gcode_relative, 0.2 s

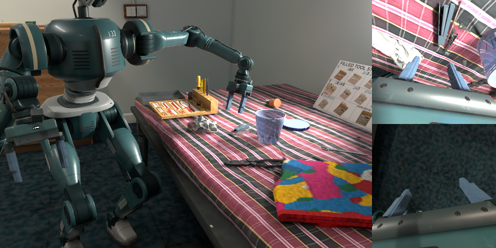R 454 -316 178, 34 0 -94, 22 -97 8, 110. L 240 586 112, 1 -30 -95, 100 3 1, 64. Base. Camera 1266 -492 575, -74 58 -34, 61 79 0

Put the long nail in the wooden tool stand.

T2 G91 G1 X14.4 Y41.8 Z-16.1 A0.0 B0.1 C0.6 S63.9
